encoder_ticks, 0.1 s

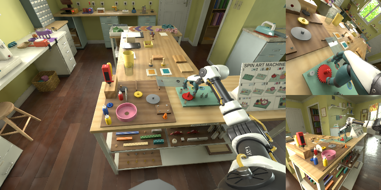R joints 25 52 78 59 -69 -19, 516 -554 90, 4 -2 -100, 99 14 3, 56, tips 15 12 125, 24 83 125, 7 82 126, -10 41 66, -21 39 60. Torso joints 390. Base. Head -23 42. Camera 75 -39 617, 67 -28 -69, -39 -92 0
2337,2637,2934,2717,1261,1832,56,15,12,125,24,83,125,7,82,126,-10,41,66,-21,39,60,390,0,0,2048,1788,2530

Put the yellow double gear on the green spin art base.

2377,2570,2965,2642,1207,1862,78,15,0,124,24,93,125,7,94,125,-10,41,66,-21,39,60,390,0,0,2048,1788,2530
